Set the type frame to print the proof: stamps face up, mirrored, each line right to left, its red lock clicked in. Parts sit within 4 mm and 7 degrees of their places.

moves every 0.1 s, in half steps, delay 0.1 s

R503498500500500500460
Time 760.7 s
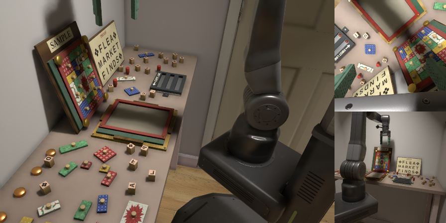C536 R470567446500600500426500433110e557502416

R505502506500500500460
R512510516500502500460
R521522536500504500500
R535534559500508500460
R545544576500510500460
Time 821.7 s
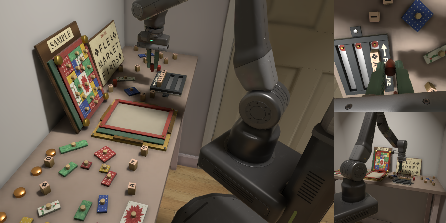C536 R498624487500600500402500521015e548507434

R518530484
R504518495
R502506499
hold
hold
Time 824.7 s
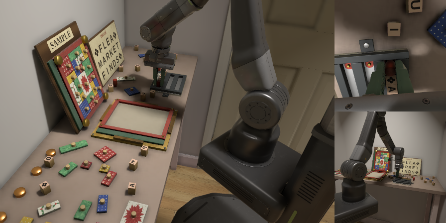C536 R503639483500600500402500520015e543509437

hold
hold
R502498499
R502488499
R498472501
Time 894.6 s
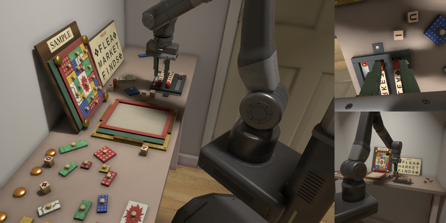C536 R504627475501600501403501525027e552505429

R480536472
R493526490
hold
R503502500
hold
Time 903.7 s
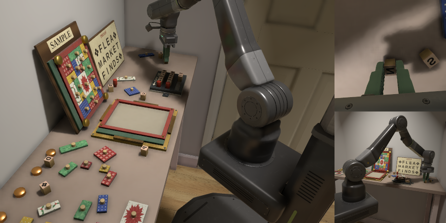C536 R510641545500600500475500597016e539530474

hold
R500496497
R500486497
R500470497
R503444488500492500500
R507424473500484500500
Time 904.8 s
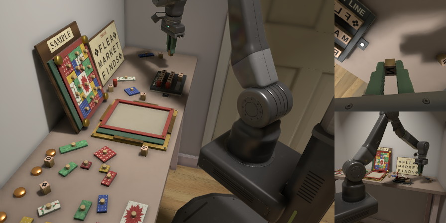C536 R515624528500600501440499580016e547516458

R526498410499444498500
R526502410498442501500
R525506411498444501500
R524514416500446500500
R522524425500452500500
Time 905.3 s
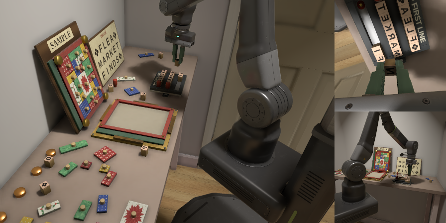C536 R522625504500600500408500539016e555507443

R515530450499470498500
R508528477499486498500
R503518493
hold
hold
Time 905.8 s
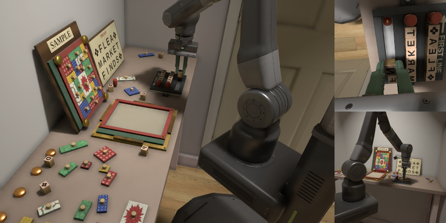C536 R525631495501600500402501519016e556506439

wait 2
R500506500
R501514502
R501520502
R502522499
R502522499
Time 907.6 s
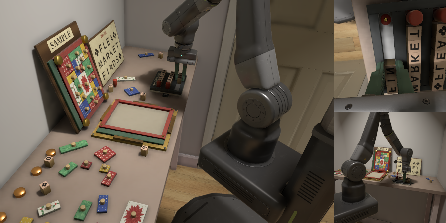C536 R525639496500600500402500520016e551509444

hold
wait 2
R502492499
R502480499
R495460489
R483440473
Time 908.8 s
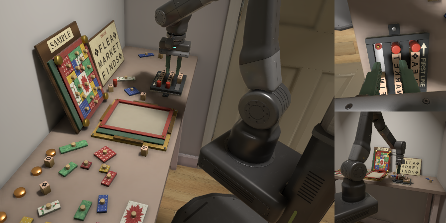C536 R514626481500600501402500520027e557503430

R431500404
R431500404498502501500
R431500404
R432500406498502501500
R432500406498502501500
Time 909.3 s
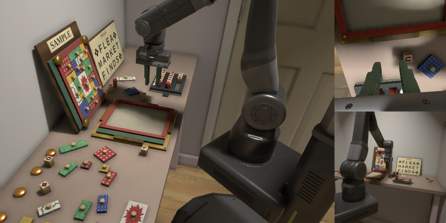C536 R496625456500600500402500522027e553503421

R431502404498502501500
R431502404498502501500
R431500404498502501500
R431500404498502501500
R431500404
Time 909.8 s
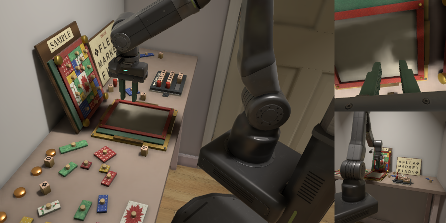C536 R478625430500600500403500523027e545505412

R431500407498502501500
R429500408
R429500408500502500500
R429500408500504500500
R429500411
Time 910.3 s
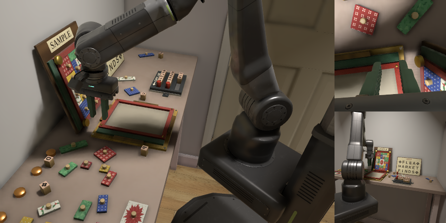C536 R459625405501600501403500525027e533511402

R427500412498502501500
R425502413498502501500
R428514421498502501500
R438530434
R456538453
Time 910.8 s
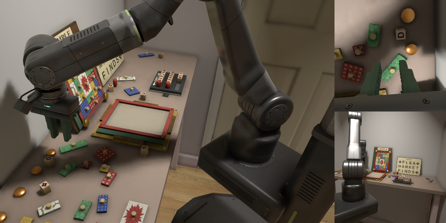C536 R439627381501600500404501528027e519522391

R478536476
R495524494
R501510502
hold
hold
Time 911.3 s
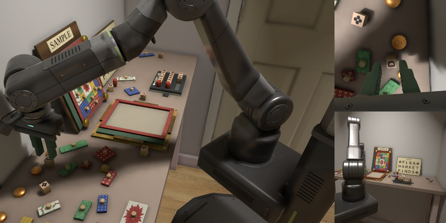C536 R433634374500600500404500528027e512528386

R503498500500502500500
hold
hold
R501506502
R501516502
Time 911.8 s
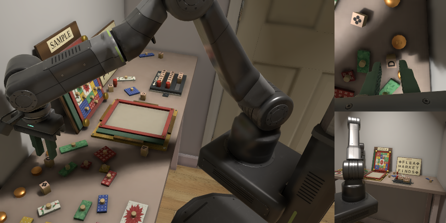C536 R433635374500600500404500528027e512528386

R500524500
R500524500
R501520502
R501512502500500500473
R501504502
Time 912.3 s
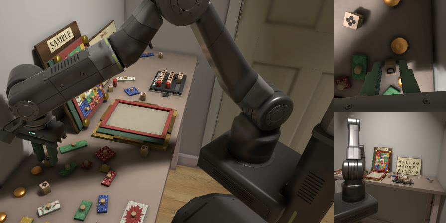C536 R433641375501600500404501528027e510531385

hold
hold
hold
hold
R502496499
R502486499
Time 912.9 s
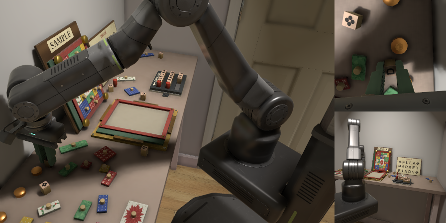C536 R433641375501600500404501528016e509531385

R504470502
R511442512
R522424524
R545430549500498500500
R568450574
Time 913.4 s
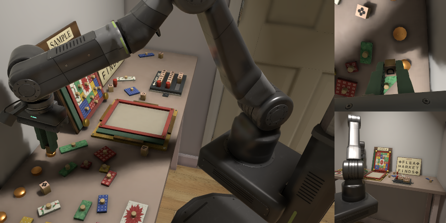C536 R436628378500600500404500528016e515525388

R580474590500498500500
R583490595
R583500595500498500500
R583500595
R582498596502498499500
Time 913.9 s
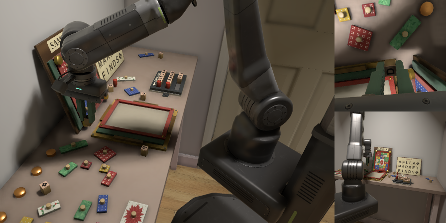C536 R457624402500600499404500526016e531512401

R580498598502498499500
R578498599502498499500
R578500599502498499500
R577498600
R577498600500498500500
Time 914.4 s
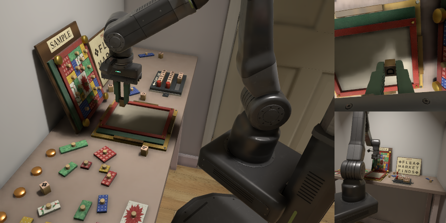C536 R478624429500600500403500525016e545505411

R577498600500496500500
R578500602
R578500602502498499500
R577500600502498499500
R575498601
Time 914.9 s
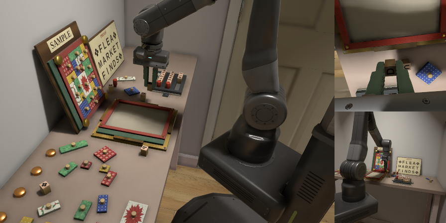C536 R498624456500600499403500522016e555503419

R575498601502498499500
R576500603502496499500
R574504600
R567516590502498499500
R555526574
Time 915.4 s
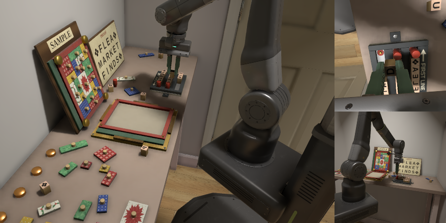C536 R518624482500600499402500520016e560503428

R534530547
R515528524
R505518506
hold
hold
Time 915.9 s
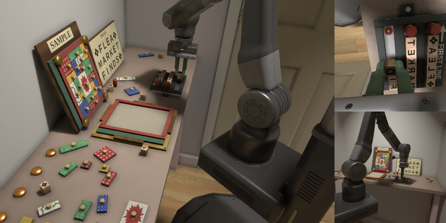C536 R524631491500600499402500520016e557505436

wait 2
R499506498
R499516498
R500520500
R500522500
R500522500
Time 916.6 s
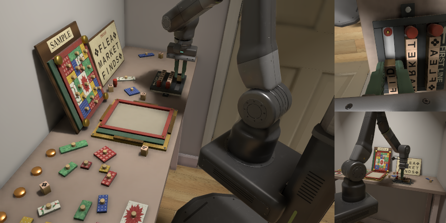C536 R524633491500600499402500520016e555506438

R502520499
R502516499
R501512502
R502506503
R502502503
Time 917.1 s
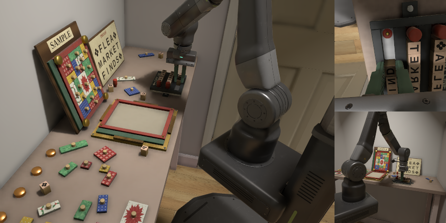C536 R524639491500600499402500520016e552508441

hold
hold
hold
R500498500500498500511
hold
hold
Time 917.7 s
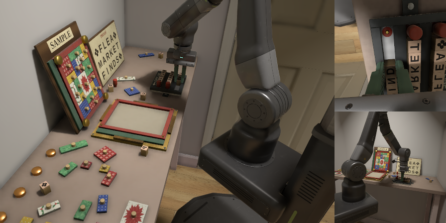C536 R524639492500600499402500519017e551508442

hold
R502492499
R502480499
R499460508501496502500
R493440525500488500500
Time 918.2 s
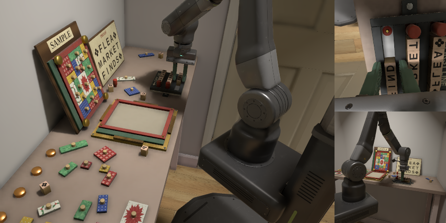C536 R524636492500600499402500519027e553507441

R486440552500476500500
R477460578500462500500
R474482595500456500500
R472494601502454499500
R472498601502452499500
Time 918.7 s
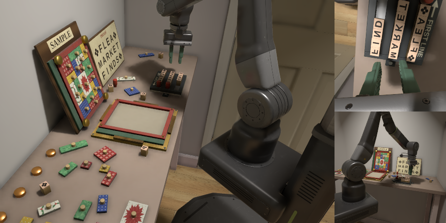C536 R519625511500600499401500489027e553508445

R472500599500452500500
R472500599501452502500
R472500599501452502500
R472500599500452500500
R472502599502452499500
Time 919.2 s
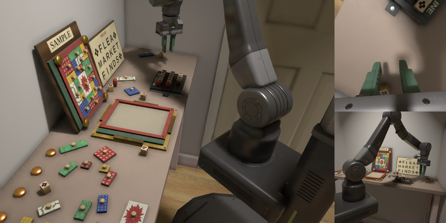C536 R510626538500600499415500447027e544520463

R473514593503454500500
R475530582501460502500
R483538559501472502500
R492534530501484502500
R499522508
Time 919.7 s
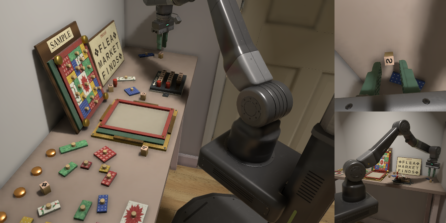C536 R504632559500600499439499421027e537536480

hold
R500502497
hold
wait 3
R499496498
hold
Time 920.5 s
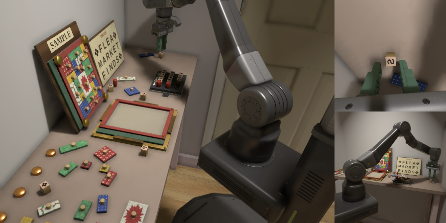C536 R504635560500600500440500420027e536538481

hold
hold
R500508497
R500516497
R499522498
R499524498
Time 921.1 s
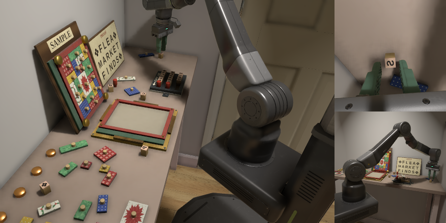C536 R504637559500600500440500420027e536538482

R500520497
R500512497502500499473
R500506497
R500502497500500500500
hold
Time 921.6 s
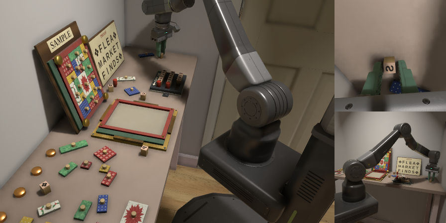C536 R504641559500600500440500420017e535540482

hold
hold
R502496499
R502484499
R500468497500498500500
R502442486500490500500
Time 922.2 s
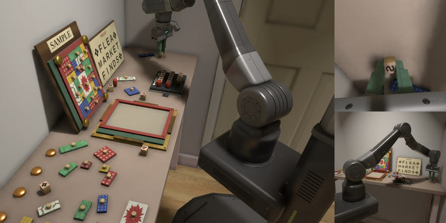C536 R504639559500600500440500420016e535540482

R506422471500478500500
R513430446500460500500
R519452427500444500500
R522474418500436500500
R521488416500436500500
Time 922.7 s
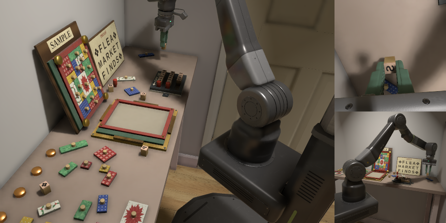C536 R507624547500600500470500405016e540527472

R521498416499436498500
R522498418499434498500
R522498418500434500500
R521498416500434500500
R521498416500436500500
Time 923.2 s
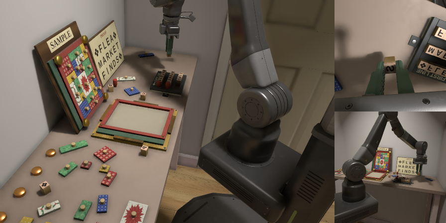C536 R513623525500600500530500405016e547515457

R521498416500436500500
R522498418500434500500
R522500418499434498500
R522502418499434498500
R522506418498436501500
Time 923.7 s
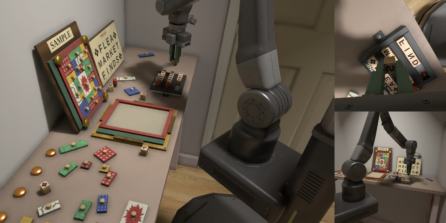C536 R519624503500600500580500439016e554507442

R521514423498440501500
R518524436500448500500
R511530457500466500500
R505528479500484500500
R501518492
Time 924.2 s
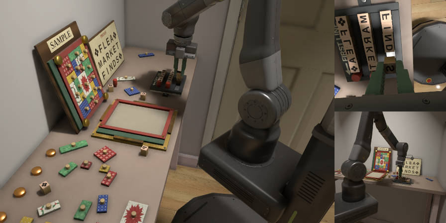C536 R523629487500600500598500480016e558504433

hold
hold
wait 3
R501500502
hold
hold
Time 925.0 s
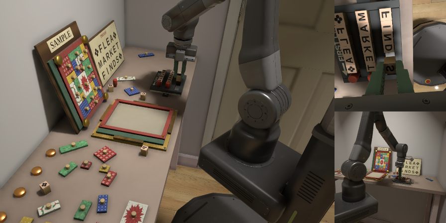C536 R523631487500600500598500480016e557504434

hold
R502506499
R502514499
R500520500
R500522500
R502522499
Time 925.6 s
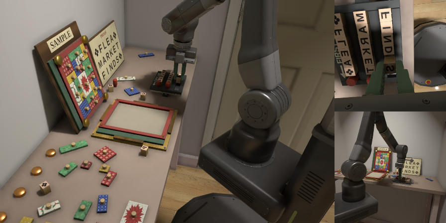C536 R523634487500600500598500480016e555505435

R502520499
R501516502
R502512503
R502506503
R501502502
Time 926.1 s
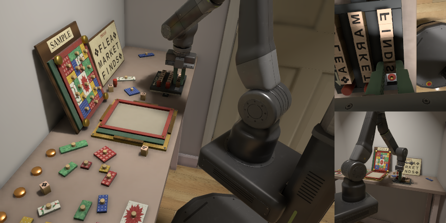C536 R523639487500600500598500480016e552507439

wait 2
R500498500
hold
R500498500500500500511
hold
R502500499
hold
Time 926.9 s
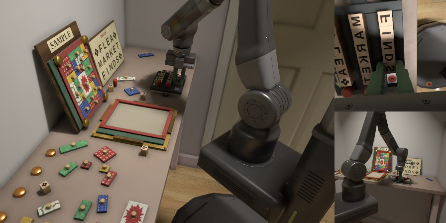C536 R523639488500600500598500480019e552507439

R502498499
R502484499
R499470496
R489450481
R476436463500504500500
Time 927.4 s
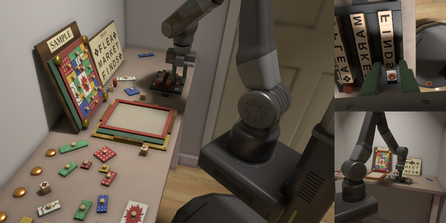C536 R523636488500600500598500480027e554506437

R459448433500508500500
R445472409500510500500
R436490398500510500500
R435496396498512501500
R434500397498512501500
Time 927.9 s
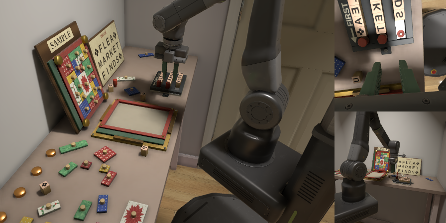C536 R511625469500600501597500474027e560502424

R434500397498512501500
R432500396498512501500
R432500396498512501500
R434500397498512501500
R434502397497512500500
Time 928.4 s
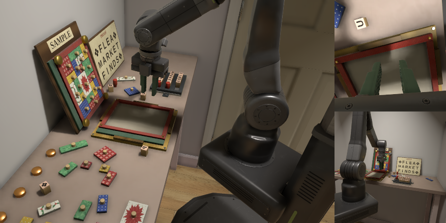C536 R494625441500600501593500463027e555502415

R434502397497512500500
R434502397498512501500
R434500397498512501500
R434500397498510501500
R434500397498510501500
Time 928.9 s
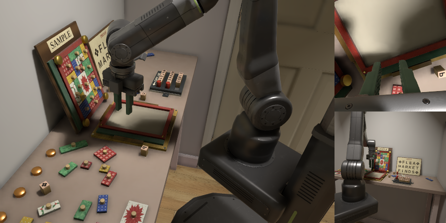C536 R476625414500600501588500453027e545505407

R434500397498512501500
R434500397498512501500
R434500397498512501500
R435500399498512501500
R435500399500512500500
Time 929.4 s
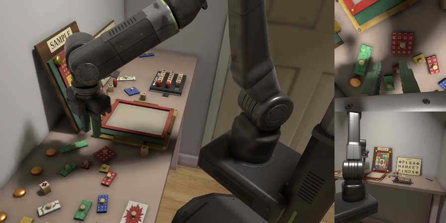C536 R458625386500600500583500444027e533512395

R435502399500512500500
R437508402498510501500
R445522414498510501500
R457536430498508501500
R474538460498504501500
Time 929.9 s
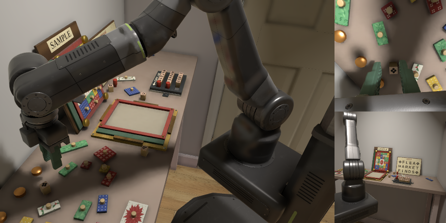C536 R442628359500600501576500436027e520524380

R488530484498502501500
R499516498
hold
hold
hold
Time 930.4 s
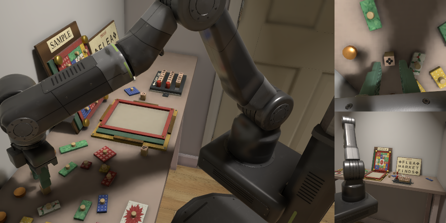C536 R438635353500600500575500434027e515529376

hold
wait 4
R501506502
R501516502
R501522502
R500524500
